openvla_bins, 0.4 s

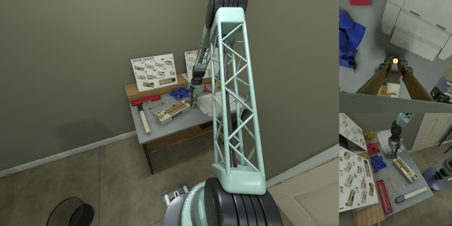R 222 -84 1158, 0 70 71, 61 56 -56, 17. Camera 792, 0 -70 -71

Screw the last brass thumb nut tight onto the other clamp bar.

128 113 112 128 128 128 14
